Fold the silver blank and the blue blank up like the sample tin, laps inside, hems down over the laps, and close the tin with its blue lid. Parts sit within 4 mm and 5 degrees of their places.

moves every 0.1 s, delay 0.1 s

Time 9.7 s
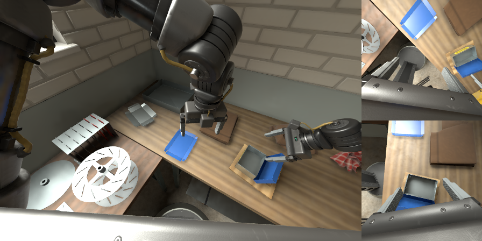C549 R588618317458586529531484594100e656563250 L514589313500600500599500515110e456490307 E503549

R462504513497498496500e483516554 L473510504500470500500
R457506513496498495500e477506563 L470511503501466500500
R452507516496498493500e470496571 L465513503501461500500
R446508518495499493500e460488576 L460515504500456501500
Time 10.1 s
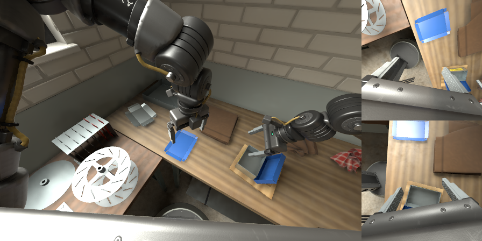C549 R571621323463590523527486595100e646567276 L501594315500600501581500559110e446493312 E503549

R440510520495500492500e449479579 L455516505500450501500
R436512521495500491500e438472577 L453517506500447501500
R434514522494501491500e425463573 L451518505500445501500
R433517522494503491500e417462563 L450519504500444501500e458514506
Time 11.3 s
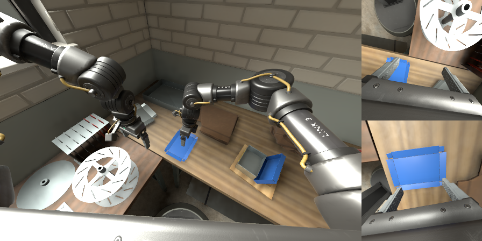C549 R504645346496600504541498591100e565554327 L450614320499600497410500543110e402509317 E503549

R489529502497507498500 L481508502500477500500
R494524500498506498500 L484505502500481501500
R498516499499504499500 L491503501500488501500
L497501500
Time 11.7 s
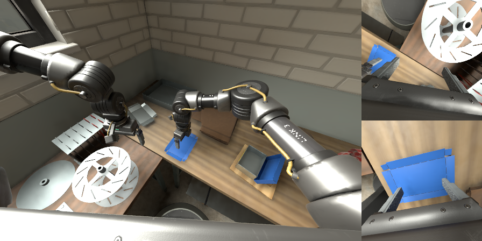C549 R500656347500600500549499587100e553562326 L442617321499600496401500513110e391515315 E503549

R501501500500500500500
hold
hold
R498512498 L500499500500496500500
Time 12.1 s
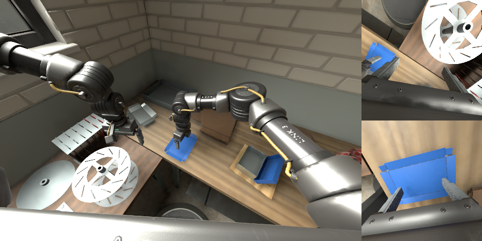C549 R500657347500600500550499587100e551563326 L441617321499600496401500511110e390515315 E503549

R498522498 L500499500500491500500
R498522498 L500500500500487500500
R500515499 L500500500500485500500
R500509500 L501500500500481500500
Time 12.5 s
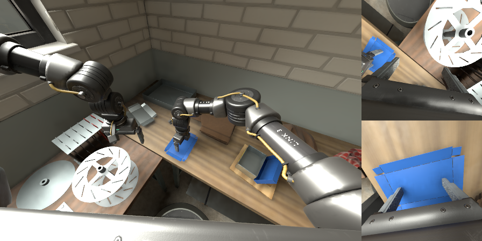C549 R499665346500600500550500587100e550569325 L441617321500600496400500494110e389515315 E503549

R500506500 L501500500500478500500
R500507499500504500500 L501500500500475500500
R500507498500509500500 L500501501500474500500e498500499
R501507497500514500500 L500501501500474500500
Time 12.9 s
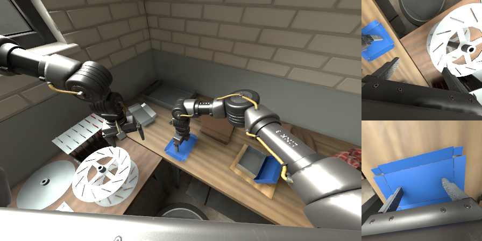C549 R499665346500600500554500584100e550570325 L441617321501600497408500460110e389516315 E503549

R501507496500518500500 L500500501500476500500
R502507496500517499500 L500500501500479500500
R501506497500513499500 L500500501500482499500
R501500499500508500500 L500500501500486499500e499498498
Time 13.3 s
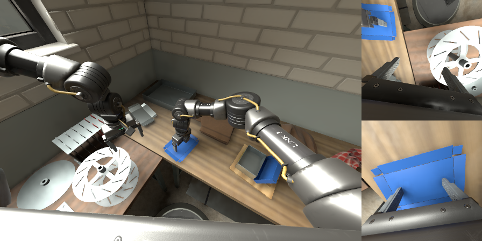C549 R499665345500600500570500572100e551571325 L441617321503600498426500433110e387517315 E503549

R501493499500503500510 L502500502499488500500
R502488501500494500500 L513499502499486501500
R503485503500484500500e502482503 L526499502500482500500
R508484507500474500500 L539503503501475500500
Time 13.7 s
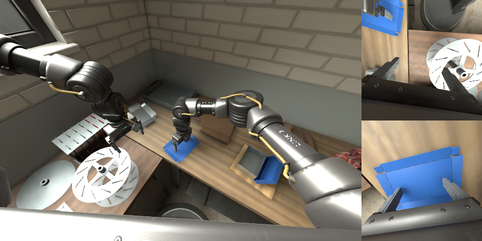C549 R500661345500600500564500577110e553568325 L447617322503600498442500419110e392516316 E503549

R513485512500466501500 L548510505500468500500
R519490518500459501500 L554524506500461500500e556516527
R524494523500453501500 L556538507500455500500e561529528
R525498525500450501500 L548553505500452500500e554545526
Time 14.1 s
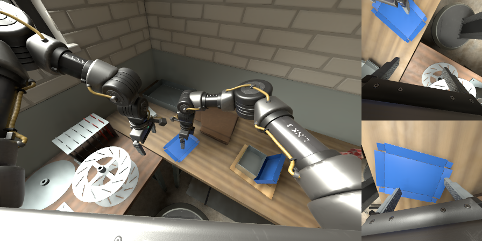C549 R507656352499600500511500599110e557560327 L468626324503600500493500400110e415522327 E503549

R525501524500451502500 L535561504500452500500e543555520
R522503521500455501500 L520561502501457499500e529556513
R518505517500461501500 L510554501501464499500
R513506512500469501500 L504544500501471500500
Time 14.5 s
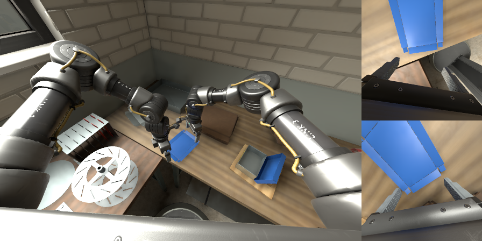C549 R516657361497600498448500586110e559555327 L479650325503600502552500415110e428544334 E503549

R510507509500477500500 L501534500500477500500
R505504505500488500500e498505500 L500518500500488500500
R502502501
hold
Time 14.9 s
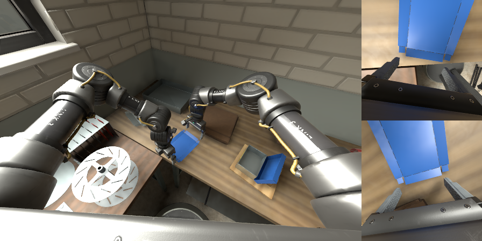C549 R519659363497600497431500573110e558557327 L479659325502600502569500427110e430553334 E503549

R500500499500500500500 L500500500500500500500
L500500500
hold
R500501500 L500501500
R500506502501498500500 L502506500500498500500
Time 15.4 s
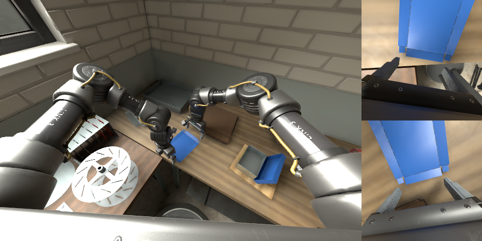C549 R519659363497600497431500573110e558557327 L479659325502600502569500427110e430553334 E503549

R499511503501496499500 L504511499500497500500
R498513504501496499500 L505513500499496501500e504519499
R497511504501497499500e492512498 L505511502499497501500e501520498
R497508500e497511499 L505507504500498500500e502512498
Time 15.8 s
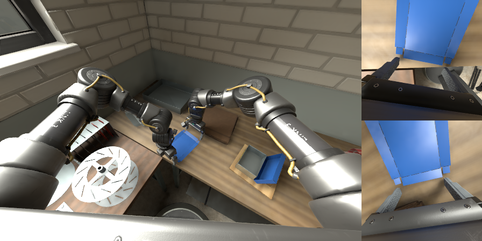C549 R518664365498600498428500569110e555562326 L481664325501600501572500431110e431560334 E503549

R496504496500499500500e501509499 L505502505
R495502493e500503500 L506499506
R494501493e500501499 L506499506
R494499493499500501500e500498501 L505497505501500499500
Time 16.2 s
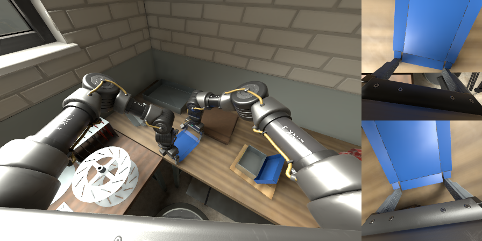C549 R517665364499600499427500569110e555563327 L483665327501600501572500431110e432560334 E503549

R493497493498499502500e501497501 L505495506502499498500
R492495493497499503500e501497501 L506493506503499497500
R492496493496499503500 L506494506504499497500
R493500493496499503500 L506498506504500497500
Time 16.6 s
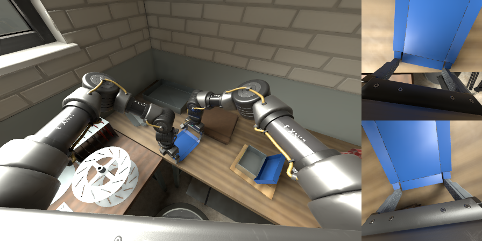C549 R517664363498600499428500569109e556562327 L483663327502600502573500431109e432559334 E503549

R494505494497499503500 L505504505503500497500
R495508495497500503500 L504506505503500497500
R494508494497500502500 L505507506
R495505495
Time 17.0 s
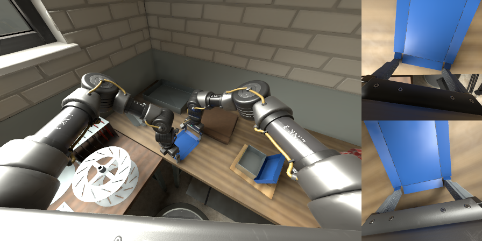C549 R516665362495600495427500569110e556563327 L484665329505600505572500431110e431561334 E503549

L504502504
L503502503501499499500
hold
hold
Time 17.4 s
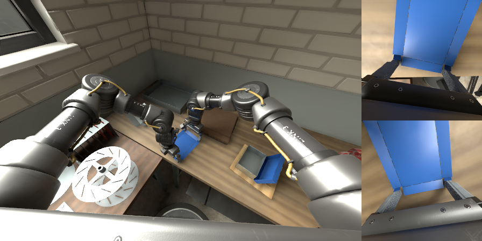C549 R515665362495600495427500569110e556563327 L485665330505600506573500431110e431561334 E503549

hold
R500493501498499502500 L497492498501500499500
R504483504497501503460 L494482495502502498460
R508478500498509503460 L492479501502509499460
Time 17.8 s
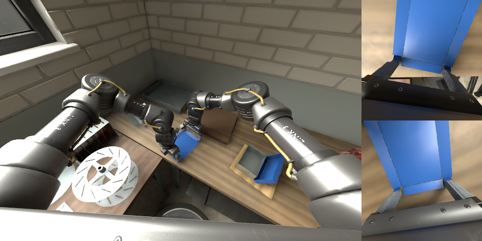C549 R515663362494600494427500568110e557561327 L484663329506600507573500431110e429559334 E503549

R509483488499518503460 L493483512501518501460
R511487477500529504460 L493487524500529502460e495480501
R513490471500538506460 L493490532499538503460e497479500
R513493469499542507460 L495493533500542503460e503482500
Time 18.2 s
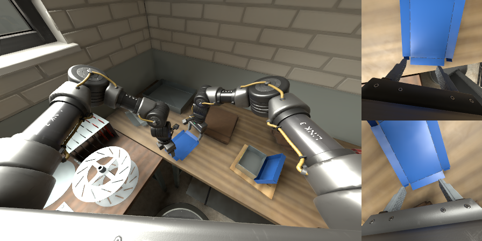C549 R520656356487599496452497588070e577560326 L481656335507600506547502412070e426551334 E503549

R509496469499543507460 L498496530500543503460
R502500470499542506460 L504500525500543503460
R495504472500541506466e521518491 L510503522500542503462
R489508472500542506500e509520493 L515508520500542503500e527506499
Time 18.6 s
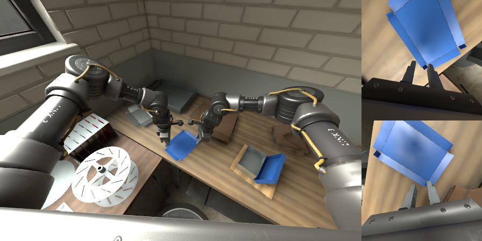C549 R522655344478597507512495599012e593567321 L481655347505600501487502401016e433547334 E503549

R486510471499541506500e500522496 L516509520501540503500e527513500
R486509474499534506500e494521497 L514509517501534503500e525515499
R488508479500527504500e491517499 L511507513500527502500e521507498
R494504488500516502500e493508500 L506504507500516501500e512503499
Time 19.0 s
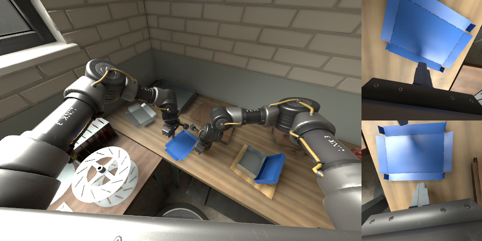C549 R517659333477595519561499579000e592575320 L488659355501600499439500421000e443552334 E503549

R498502496 Le504501499
L501500500
hold
R500500500 L500501500
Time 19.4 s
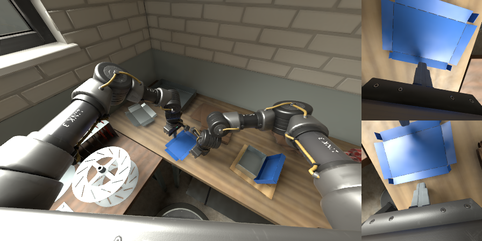C549 R516659331478595521569500573000e591576320 L489659356500600500431500427000e445552334 E503549

R499501499501500502500 L501509500
R499501498502500503500 L503517500
R498501500502500502500 L503518500500501500500e503520499
R497501503 L501513500e498517499
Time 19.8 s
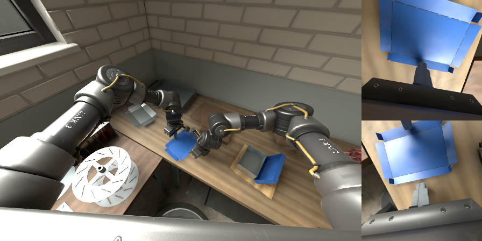C549 R516660330475594523569500573000e592577319 L489664356500600500431500427000e446557333 E503549

R494500505 L499510500
R492499508 L499510500
R490493511 L499511500500500500500
R488486513
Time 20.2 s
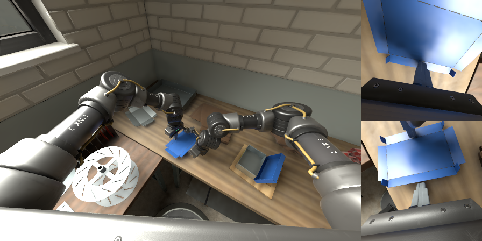C548 R513659333475594524569500573000e590577321 L490665357500600500431500428000e446559334 E503549

R487479514
R485476516
R486480515
R488485513
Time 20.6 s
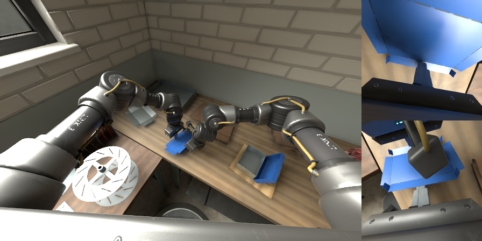C548 R508651338475594523568500573000e585570324 L490665357500600500431501428000e446559334 E503549

R490489511
R492491509
R495495506
hold
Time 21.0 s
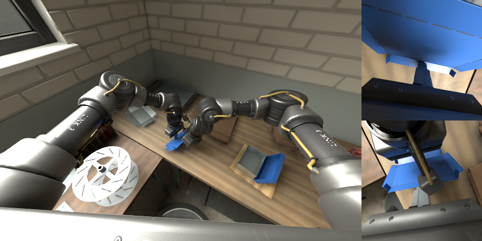C548 R505646341475594523569500573000e582568325 L490665357500600500431500428000e446559334 E503549

hold
hold
R506504496 L499508500
R513508489 L499506500
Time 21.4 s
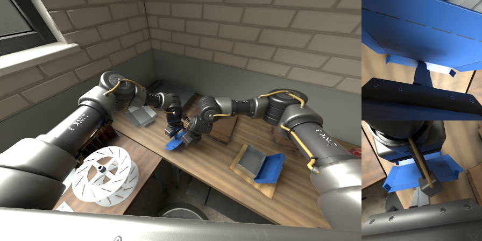C549 R506646340475594524569500573000e583568325 L490665357500600500431500428000e446559334 E503549

R518512485e517505495 L499503500
R518513484 L499500500
R516518485 L499496500
R513523486 L499492500
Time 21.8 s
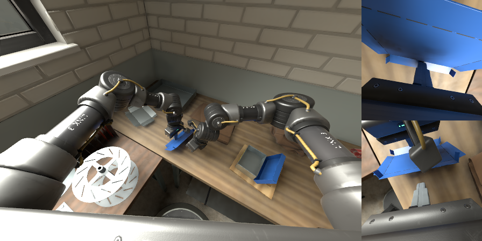C549 R513652333475594523569500573000e589572322 L490664356500600500431500428000e445558333 E503549

R511523490 L499491500
R507519494499500499500 L499492501499500499500
R498511502494500493500 L495494505495500494500
R489504509488500487500 L490496509489500489500
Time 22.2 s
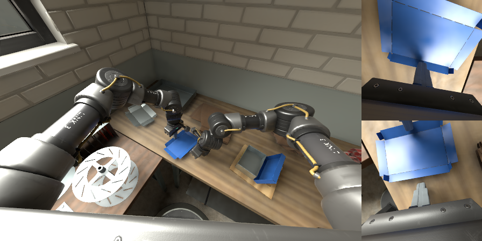C549 R515660331478596520569500573000e588577321 L489661357503600497431500428000e441556334 E503549

R483499515484500483500e434470520 L485497513485499485500
R484497514484500483500e433467515 L485497513486500484500
R491496510490501489500e453476508 L491497508491500489500
R498498503496501496500e482491502
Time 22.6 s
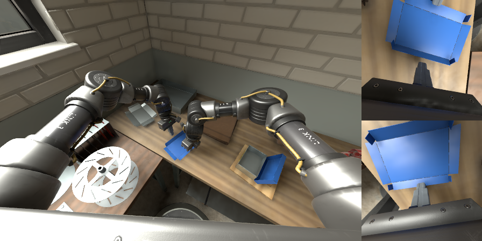C549 R510659336500600500569500573000e567566326 L485660361522595479431500428000e435559333 E503549

R502499499
hold
hold
hold
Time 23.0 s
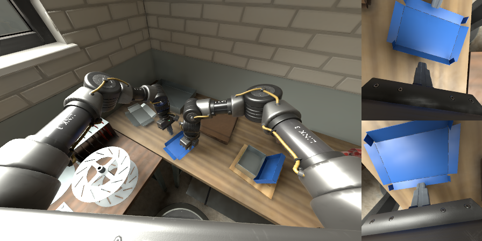C549 R510659336500600500569500572000e564565327 L484659362523595479431500427000e433560334 E503549

R499501500 L498501500
R499501500 L499501500
hold
hold
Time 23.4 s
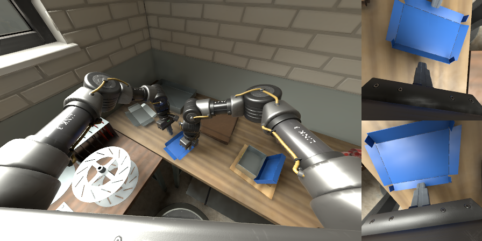C549 R509659336500600500569500572000e564565326 L484659362523595479431500427000e433560334 E503549

R498509498500503500500 L503498499498504499500
R497517496500506500500 L506495499497507497500
R499518497500505500500 L508496498
R500513499 L506499496
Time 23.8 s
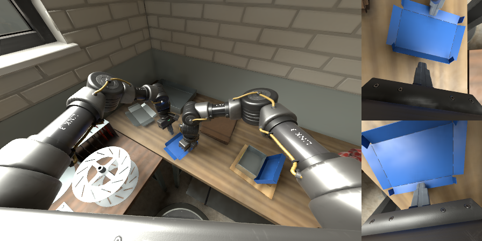C549 R509664335500600500573500568000e563570326 L485658361524594475427500432000e436559334 E503549

R500510500 L505500493
R500511500 L506499493
L509494492
L512487490
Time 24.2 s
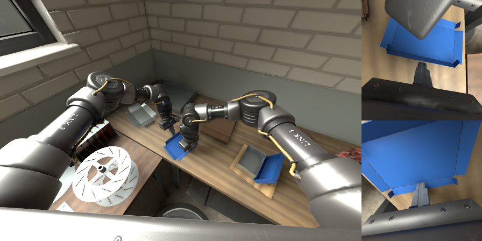C548 R509665336500600500573500568000e563570326 L489657358524594475427500432000e435559335 E503549

L512481489
L514479486
R500511500 L513481487
L512486489
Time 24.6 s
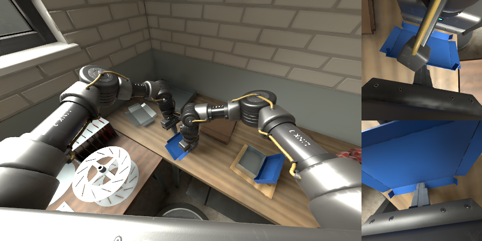C548 R509665336500600500573500568000e563570326 L493649354523594476427501432000e434553335 E503549

L510490491
L508493493
L505497496
hold
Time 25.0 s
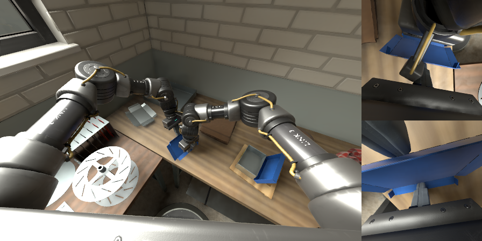C548 R509665336500600500573500568000e563570326 L496645351523594476427501432000e434551335 E503549

hold
L502501500
L501502501
R501509501 L496504507
R500506500 L490508513
R500503500 L484510518
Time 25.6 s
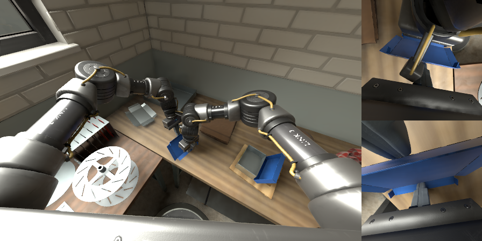C548 R508665336500600500573500568000e563570326 L494646352523594475427500432000e433552335 E503549

R500500500 L482513519
R501496501 L484517518
R501493501 L487521515
R501491500 L490520511
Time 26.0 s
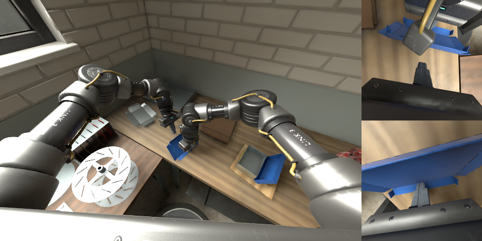C549 R509663335500600500573500568000e564569326 L488652359524594475427500432000e435556334 E503549

R501492498 L492518507502500501500
R503492495497500504500 L496511503509499502500e490498500
R507493492495500509500 L500506499518499503500
R510494490493500513500 L503500497524498503500
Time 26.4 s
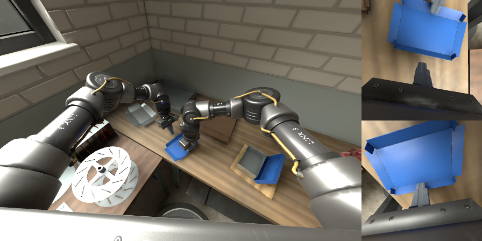C549 R510660334496600497573505568000e570568326 L485659361522596483427504432000e431557334 E503549

R510495489493501513500 L505499497524498503500
R506497493495501509500 L503498499516499502500
hold
hold
